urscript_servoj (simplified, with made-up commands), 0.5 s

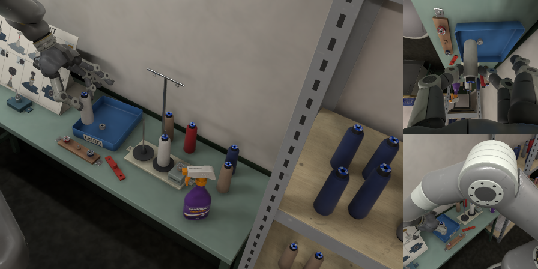R joints -63 44 -11 90 -47 75 23, 479 366 829, 28 -48 -83, 90 44 4, 28, tips 0 -27 176, 30 95 177, 0 24 178, -30 95 176. Torso joints 666. Camera 129 -537 1642, 49 52 -70, 79 -60 10
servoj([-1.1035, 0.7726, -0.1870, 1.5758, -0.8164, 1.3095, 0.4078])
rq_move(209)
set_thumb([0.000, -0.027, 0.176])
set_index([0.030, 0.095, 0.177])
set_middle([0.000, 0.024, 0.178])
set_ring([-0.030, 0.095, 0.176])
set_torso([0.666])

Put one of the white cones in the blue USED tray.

servoj([-1.0908, 0.8382, -0.1749, 1.5678, -0.7959, 1.2478, 0.4532])
rq_move(234)
set_thumb([0.000, -0.017, 0.173])
set_middle([0.000, 0.008, 0.173])
